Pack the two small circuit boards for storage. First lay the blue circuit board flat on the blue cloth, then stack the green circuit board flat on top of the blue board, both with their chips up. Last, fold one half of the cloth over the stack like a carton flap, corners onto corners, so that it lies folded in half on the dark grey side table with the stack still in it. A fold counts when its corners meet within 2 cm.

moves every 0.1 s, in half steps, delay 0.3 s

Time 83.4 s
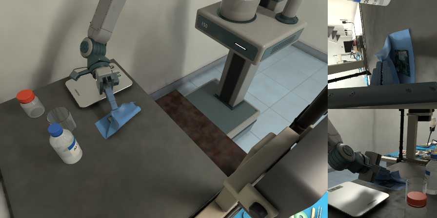C551 R461633357538541417474591533002e485548447

hold
hold
hold
hold
hold
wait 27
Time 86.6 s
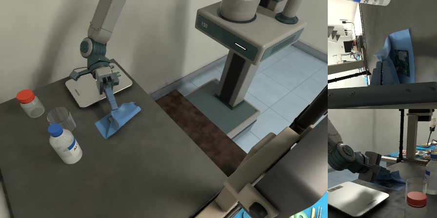C551 R461633357538541417474591533002e485548447

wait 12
R501500503502504501500
R500502504502510501500
R499502508503520503500
R498504512503528503500
R496504516505534504500
R497506518507534505500
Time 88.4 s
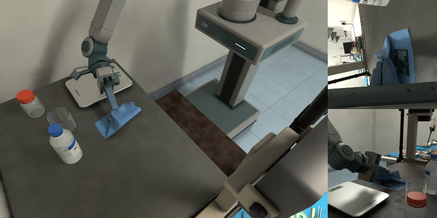C551 R461634357534542416475590535002e485546450

R498506516507532505500
R499506515505526504500
R500504511503518503500
R500502506502512501500
R501500503502506501500
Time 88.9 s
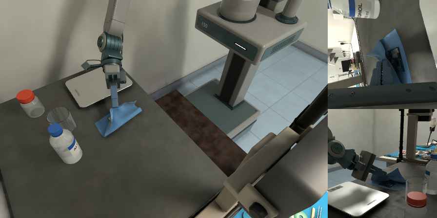C551 R460635361511547412482588545002e485540459

hold
hold
hold
hold
hold
